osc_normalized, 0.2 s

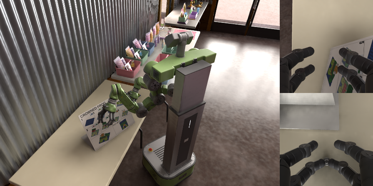R 327 272 42, -18 60 -78, 96 29 0, 28, tips 18 -22 147, 18 22 147, -18 10 144, -18 -10 144. L 76 606 226, -27 58 -77, 90 44 1, 43, tips 18 29 146, 18 -30 147, -18 -30 147, -18 30 146. Base. Camera -924 959 1279, 67 -43 -60, -54 -84 1

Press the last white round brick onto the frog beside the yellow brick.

[0.089, -0.076, 0.105, 0.000, 0.000, 0.000, 0.56, 0.000, 0.000, 0.000, 0.000, 0.000, 0.000, 0.000, 0.000, 0.000, 0.000, 0.000, 0.000, 0.000, 0.000, 0.000, 0.000, 0.000, 0.000, 0.31, 0.000, 0.000, 0.000, 0.000, 0.000, 0.000, 0.000, 0.000, 0.000, 0.000, 0.000, 0.000, 0.000, 0.000, 0.000]
